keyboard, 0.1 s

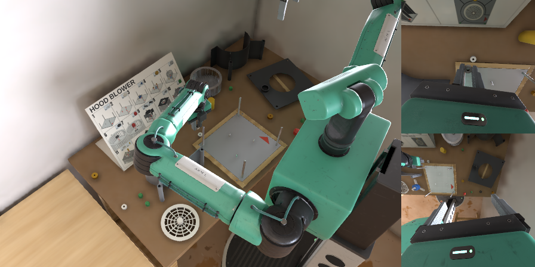R 299 761 1070, 0 100 0, 55 0 83, 110. L -16 1194 889, 0 100 -1, 80 0 60, 18. Base. Camera 1277, 0 81 58, 100 0 0

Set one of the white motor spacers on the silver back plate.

L> d24 w2 x18
